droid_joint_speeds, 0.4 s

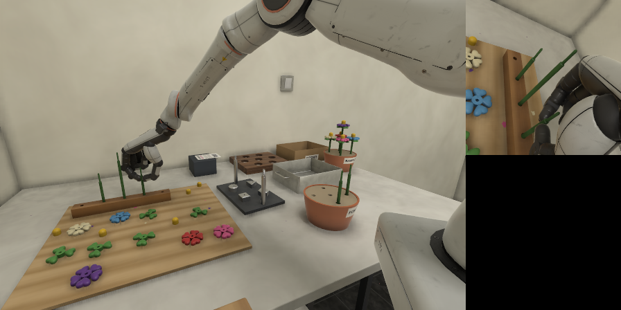R joints 22 55 67 38 37 -82, 835 -202 88, 7 2 -100, 96 25 7, 0, tips 24 52 154, 26 77 157, 9 62 93, -14 58 83, -30 57 75. Torso joints 582. Base. Camera 290 298 365, 37 -89 -27, -92 -38 -1

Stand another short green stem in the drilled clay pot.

[0.00, -0.03, 0.01, -0.02, 0.01, 0.02, 1.00, 0.000, 0.000, 0.000, 0.000, 0.000, 0.000, 0.000, 0.000, 0.000, -0.001, 0.004, -0.001, -0.002, 0.002, -0.002, 0.000, 0.000, 0.000, 0.000]
